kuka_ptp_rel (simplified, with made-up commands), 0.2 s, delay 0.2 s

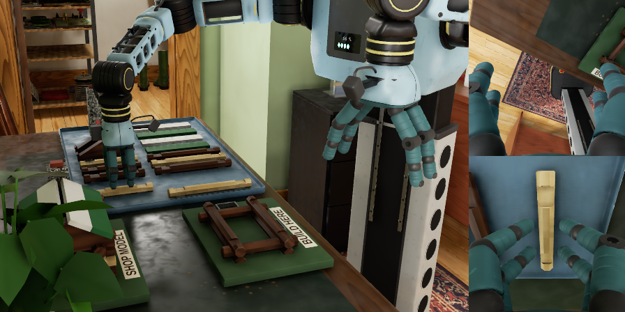R joints 83 58 -104 85 88 -70 -35, 504 -344 46, -1 0 -100, 45 89 0, 27, tips 19 -21 131, 19 21 131, -19 21 131, -19 -21 130. L joints 101 52 -91 92 -83 97 -50, 508 263 255, 0 0 -100, 0 -100 0, 112, tips 19 66 131, 19 -66 131, -19 -66 131, -19 66 131. Torso joints 695. Base. Camera 1165 617 527, -68 -64 -35, -69 72 1

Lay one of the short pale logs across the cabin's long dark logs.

R: PTP_REL {A1 -1.14, A2 -0.69, A3 -0.06, A4 -0.97, A5 -0.29, A6 1.06, A7 -0.09}
R: GRIP(26.3)
